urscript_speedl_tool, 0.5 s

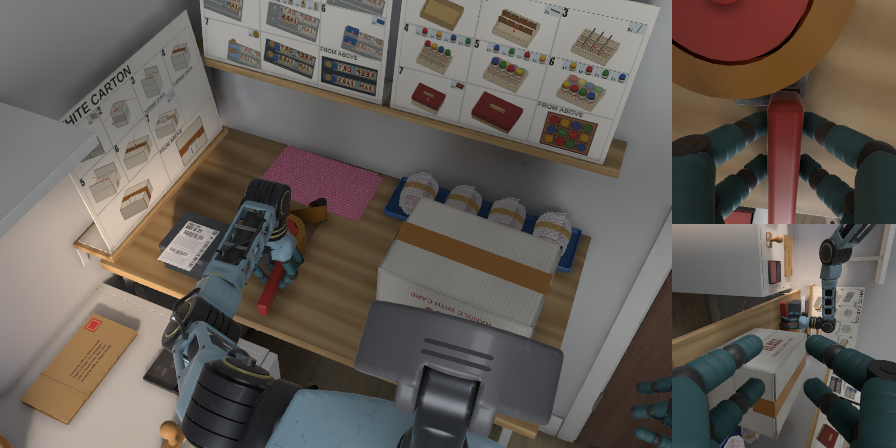R 402 834 429, -84 37 40, -34 -93 16, 29, tips 19 -23 131, 19 23 131, -19 23 131, -19 -23 131. L -130 1101 873, 1 100 0, 97 -1 -25, 15, tips 19 16 130, 19 -15 130, -19 -16 130, -19 15 131. Base. Camera 1993, -1 74 68, 100 1 0

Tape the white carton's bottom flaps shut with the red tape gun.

speedl(in_tool([0.000, 0.000, -0.001, 0.00, 0.00, 0.00]), a=5) # right
rq_move(187) # right
set_thumb([0.000, 0.000, 0.000]) # right
set_index([0.000, 0.000, 0.000]) # right
set_middle([0.000, 0.000, 0.000]) # right
set_ring([0.000, 0.000, 0.000]) # right
speedl(in_tool([0.001, 0.003, -0.022, 0.01, 0.00, 0.00]), a=5) # left
rq_move(196) # left
set_thumb([0.000, 0.056, 0.024]) # left
set_index([0.002, -0.075, 0.044]) # left
set_middle([0.002, -0.080, 0.049]) # left
set_ring([0.002, 0.082, 0.051]) # left
set_base([0.000, 0.000, 0.000])
